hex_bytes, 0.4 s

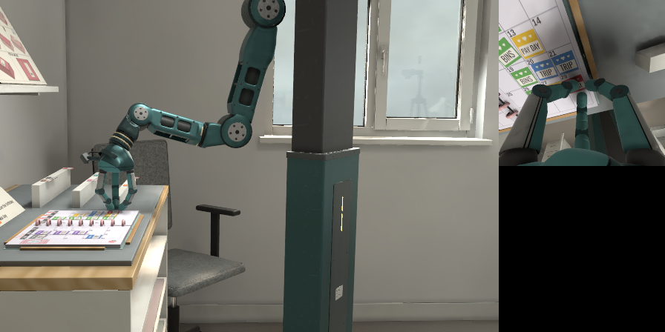R -348 305 1585, -1 100 0, 71 0 71, 13, tips 0 -15 152, 13 7 153, -13 7 152. Base. Camera 1205, 0 12 99, 100 -2 0

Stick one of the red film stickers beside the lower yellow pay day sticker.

7EC7948058047FD5EEE80800800800800800800800800800800800800
